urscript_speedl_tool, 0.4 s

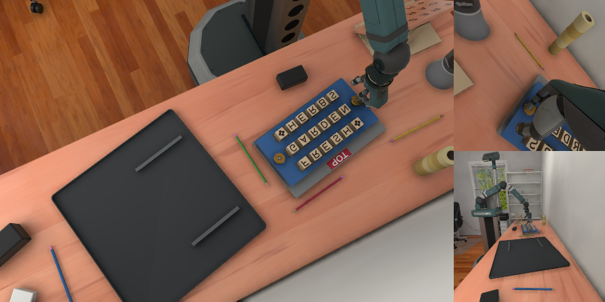R 363 1022 431, -30 85 44, 48 53 -70, 20, tips 15 22 124, 15 71 125, 7 43 74. Base. Camera 1849, 0 97 24, 100 0 0

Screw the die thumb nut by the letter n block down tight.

speedl(in_tool([-0.024, 0.022, -0.013, -0.01, 0.02, 0.02]), a=5)
rq_move(192)
set_thumb([0.000, 0.000, 0.000])
set_index([0.000, 0.000, 0.000])
set_middle([0.000, 0.000, 0.000])
set_base([0.000, 0.000, 0.000])
